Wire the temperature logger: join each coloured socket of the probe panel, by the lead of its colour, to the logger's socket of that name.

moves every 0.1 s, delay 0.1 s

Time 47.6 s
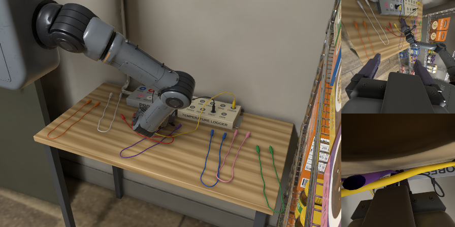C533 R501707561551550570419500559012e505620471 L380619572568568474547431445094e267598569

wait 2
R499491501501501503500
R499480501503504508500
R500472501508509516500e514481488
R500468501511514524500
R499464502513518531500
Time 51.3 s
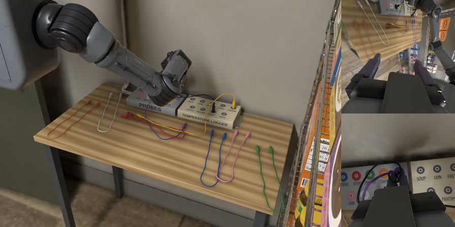C533 R510693598516587547594500467012e494629488 L380619572568568474548431445094e267598569

R499505499
R499504499499500500500
hold
hold
R499508497
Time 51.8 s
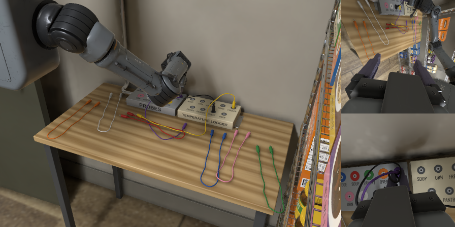C533 R510694598517587547594500467012e494629488 L380619572568568474547431445094e267598569

R499512496498500501500
R498514495
R498515494497500501500
R497517493
R497518493496500501500
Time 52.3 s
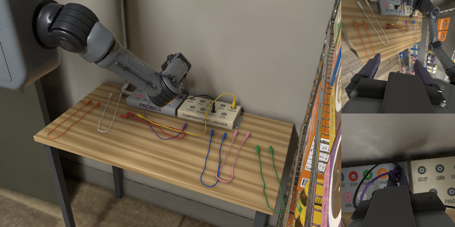C533 R510696598516587547594501466012e493629488 L380619573568568474547431445094e267598569

R497515492
R497515493
R498511494497500500500
R498507496498500500500
R499504498498500500500
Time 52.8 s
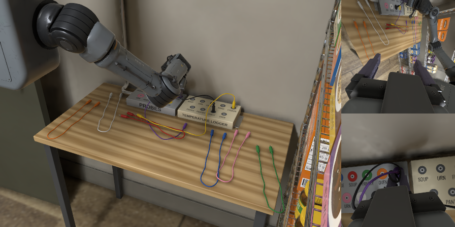C533 R510697598517586548594500466012e493629487 L380619573568568474547431445094e267598569

R499502499499500500500
R500501499
hold
hold
R500501499499500500514
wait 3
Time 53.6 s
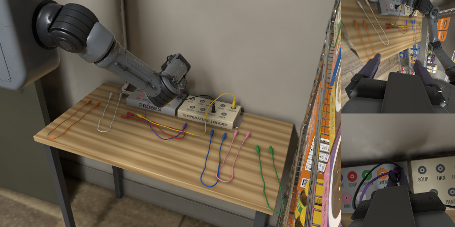C533 R510696598517587547594500466012e493629488 L380619572568568474547431445094e267598569

hold
hold
R499494498
R497485492
R495474486e510496485
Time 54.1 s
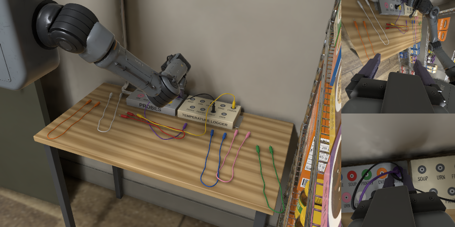C533 R510695597516587547594500466026e494629486 L380619572568568474547431445094e267598569

R493464481
R494459478500495497500
R495459476500485491500
R498464474499476485500
R502470473499469479500
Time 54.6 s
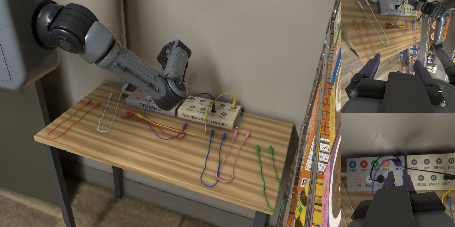C533 R507675585518585550598491481026e502624474 L380619572568568474547431445094e267598569

R506478471498465475500
R509484469497464474500
R512490468497465473507
R513495467498466472500
R513499468497467472513
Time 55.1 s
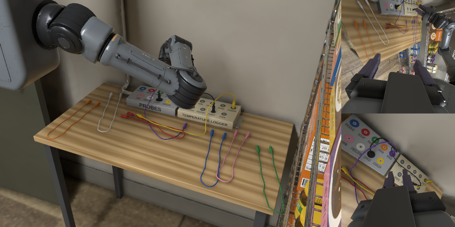C533 R511665569522578559574447541026e514605450 L380619572568568474547431445094e267598569

R514501468497468471500
R514504470497468470514
R512509472496469468500
R509515477496470467507
R506522483496471467500
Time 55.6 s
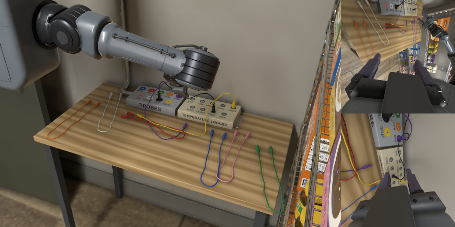C533 R518668552525568568501429570051e517585437 L380619572568568474547431445094e267598569

R503528490496472466506
R500531497495474465500
R498533501495475464506
R496534502494475464500
R496532502494477466500
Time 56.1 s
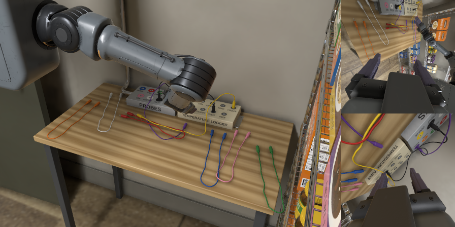C533 R519684549529557577428460557064e512600436 L380619572568568474548431445094e267598569

R496528502495481470500
R497524501496487477500
R498521501498492487500
R500514501499496494500
R500506500
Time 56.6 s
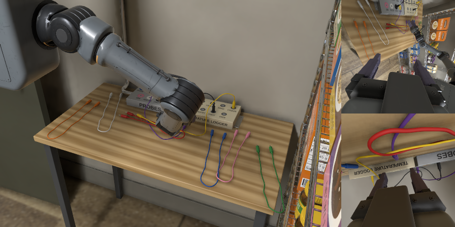C533 R517698550530550581407499536064e507612439 L380619572568568474548431445094e267598569

hold
hold
hold
R499506499500499500460
R497513498500498500460
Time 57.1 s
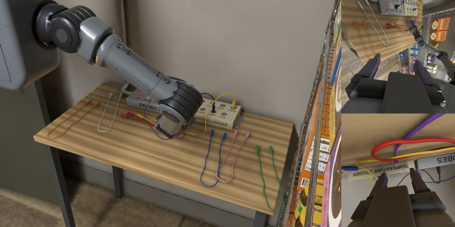C533 R517700549530550581406500535064e507613439 L380619572568568474547431445094e267598569

R497516498500498500460
R499515499
R500512500500500500461
R500507500
R500503500
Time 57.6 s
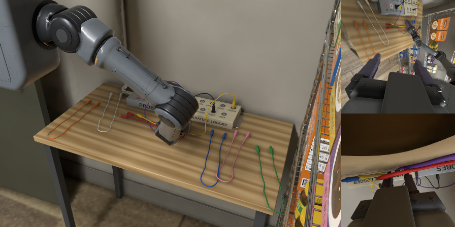C533 R516707549529550582406500533024e504618440 L380619572568568474548431445094e267598569

hold
hold
R500501500500500500477
hold
R500501500
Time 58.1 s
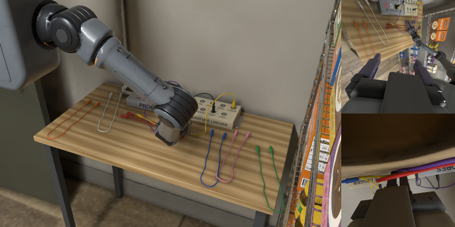C533 R516707549529549582406500533012e504618440 L380619572568568474547431445094e267598569

hold
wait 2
R500490500500502504500
R500478500501505509500
R500468501502511518500
R499463502504516527500
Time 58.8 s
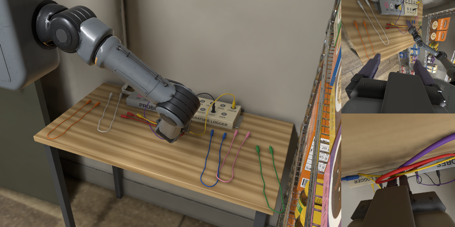C533 R516701549529552581408490539012e507611438 L380619572568568474547431445094e267598569

R498457502505520533500
R498454502505523536500
R501453504504525536500
R504454506504526536500
R513458510504527535500
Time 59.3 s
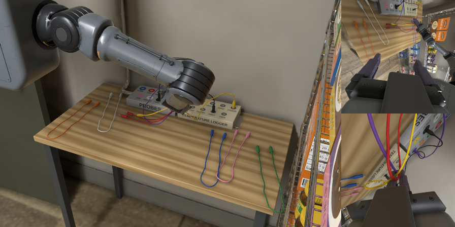C533 R516676550525562574455440566012e516589436 L380619572568568474547431445094e267598569

R523464515503528535500
R532473519503530534500
R538482522502531534500
R540491523502532533500e499531523
R542495523501533532500e499532532
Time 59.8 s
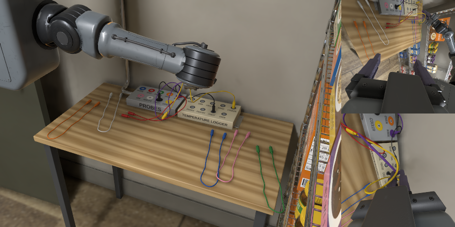C533 R531661560520573566537432564012e517592443 L380619572568568474548431445094e267598569

R543500523501534530500e497534540
R542505522501535529500
R538515520500535528500
R534524518499536527500
R527534514499537526500
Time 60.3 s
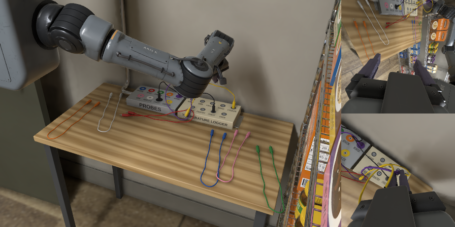C533 R554664572515582555594471517012e514607468 L380619572568568474548431445094e267598569

R519541509499536524500
R510545503499524515500
R504545500499510505500
R502538497
R502527498
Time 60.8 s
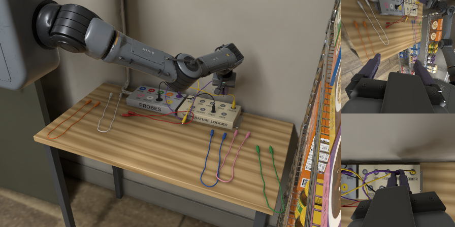C533 R560686576512587548597501475012e508613484 L380619572568568474548431445094e267598569

R502514499
hold
R500501499
hold
hold
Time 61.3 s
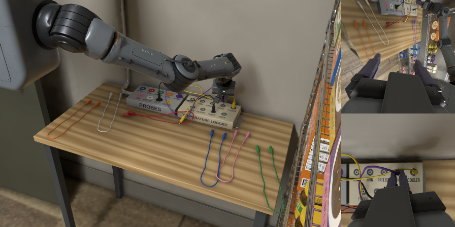C533 R561692575513587548597500475012e507614485 L380619572568568474547431445094e267598569

R500501501
R500503501
R499504500
R499505499
R500506499
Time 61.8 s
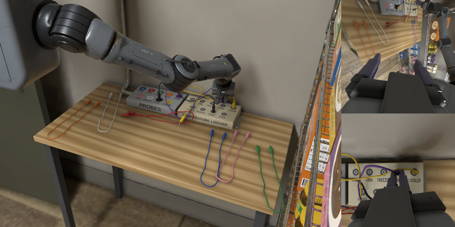C533 R561693575513587548597500475012e507614486 L380619572568568474547431445094e267598569

R500506500499500500500
R500504499
hold
hold
hold
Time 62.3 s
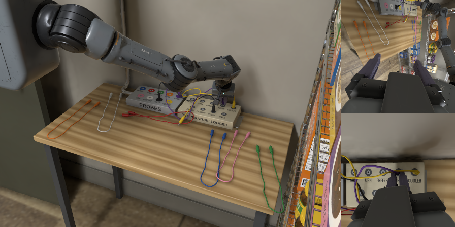C533 R561694576513587548597500475012e506614487 L380619572568568474547431445094e267598569

hold
R499507497499500501500
R499511496498500501500
R499513495
R498514493497500500500
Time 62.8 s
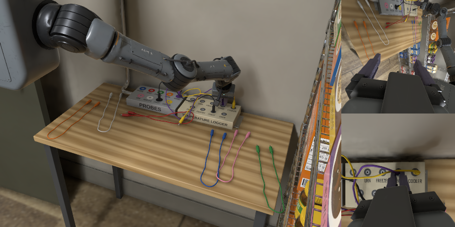C533 R561696576512587548597501475012e506614488 L380619572568568474547431445094e267598569

R498515493
R498514492496500501500
R498515492
R498514492496501500500
R498511494497501500500
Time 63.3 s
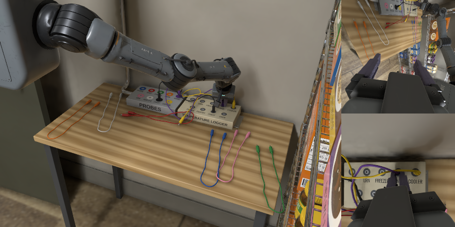C533 R561697576512587548597501476012e506614488 L380619573568568474547431445094e267598569

R499507496498501500500
R499504498499501500500
R500501499
hold
hold
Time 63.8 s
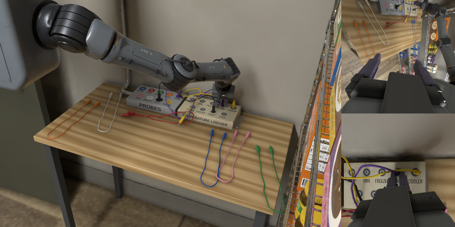C533 R561697576512587548597500475012e506614488 L380619572568568474547431445094e267598569

R500501499500500500514
hold
hold
hold
hold
hold
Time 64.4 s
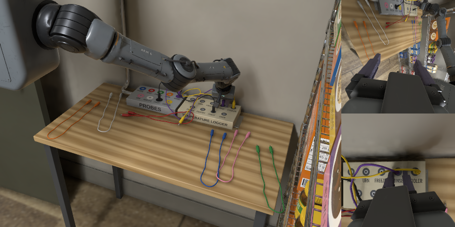C533 R561697575512587548597500475026e506614488 L380619572568568474547431445094e267598569

R499498499
R498489494
R497478488
R497466480
R494458476499501501500
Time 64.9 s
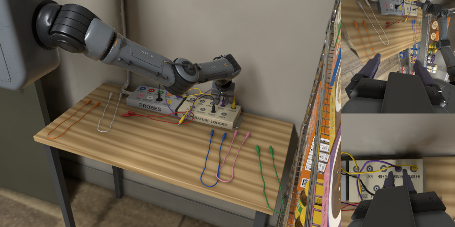C533 R559688571512587548597500475026e509614477 L380619572568568474547431445094e267598569

R489452475492505505500
R484452476485508508504
R482466486485508508500e509478517
R480485494488506507500e505483520
R479494498490505506500e505482520
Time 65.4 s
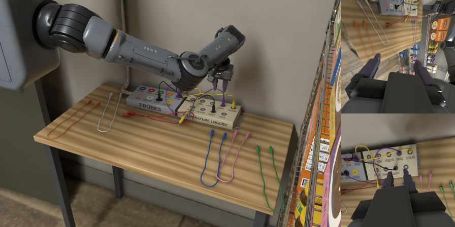C533 R551668561507596528593504463030e514605477 L380619572568568474547431445094e267598569

R479495501490505506500e507474519
R481494501490506506500e508467518
R481495500490506506505e506465518
R476500500489506507500e502467525
R472506502487507507500e496471534
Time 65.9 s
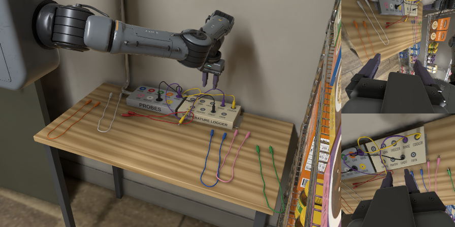C533 R539666561498600509588506452035e517589487 L380619572568568474547431445094e267598569

R471507503486507507500e490477539
R472507503487507507505e487480540
R476513500487507507500e482487541
R480519497487507507500e477497543
R480521496487507507500e470506544
